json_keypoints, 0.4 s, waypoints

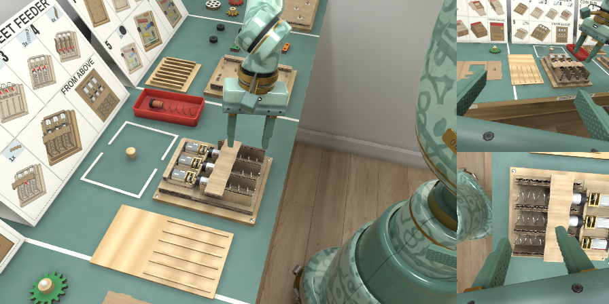R 392 -217 930, 13 14 -98, 94 -34 7, 56. L 333 163 1036, 61 -76 -24, -79 -61 -10, 110. Base. Camera 611 238 1459, -24 -62 -75, -94 35 2
{"right": {"points": [376.8, -234.3, 1048.2, 356.3, -204.5, 927.7, 427.3, -230.1, 933.1]}, "left": {"points": [260.3, 253.5, 1064.9, 282.1, 123.5, 1029.5, 384.7, 202.2, 1042.0]}, "base": [0.0, 0.0, 0.000]}

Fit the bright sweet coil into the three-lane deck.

{"right": {"points": [339.9, -274.4, 1060.1, 322.3, -212.9, 945.0, 422.7, -251.3, 960.3]}, "left": {"points": [260.4, 253.7, 1064.8, 282.2, 123.7, 1029.3, 384.8, 202.5, 1041.9]}, "base": [0.2, -0.1, 0.000]}
